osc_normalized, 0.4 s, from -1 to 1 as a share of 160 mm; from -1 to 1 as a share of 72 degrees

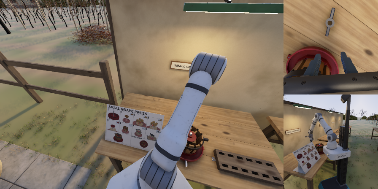R 269 -477 156, -1 0 -100, -12 -99 1, 48. Base. Camera -4 108 844, 64 -38 -67, -50 -86 0

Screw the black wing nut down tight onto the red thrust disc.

[0.389, -0.087, -0.360, 0.000, -0.010, -0.235, 0.14, 0.000, 0.000, 0.000]
